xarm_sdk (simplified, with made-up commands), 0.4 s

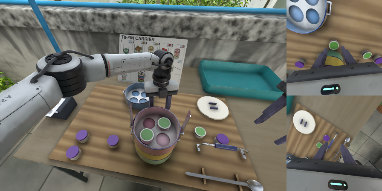R 363 -341 224, 1 0 -100, -94 -34 -1, 55. L 489 -28 75, -20 -5 -98, 23 -97 0, 60. Base. Camera 150 9 548, 69 8 -72, 11 -99 0
right.set_servo_cartesian([362.6, -341.1, 223.9, -179.7, -0.1, -70.2])
right.set_gripper_position(365)
left.set_servo_cartesian([488.8, -27.6, 75.3, 179.8, 12.1, 13.4])
left.set_gripper_position(397)
base.move(0.0, 0.0, 0.0)

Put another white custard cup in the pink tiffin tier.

right.set_servo_cartesian([362.6, -341.1, 223.8, -179.7, -0.1, -70.3])
left.set_servo_cartesian([488.1, -27.6, 59.3, 179.7, 12.0, 13.6])
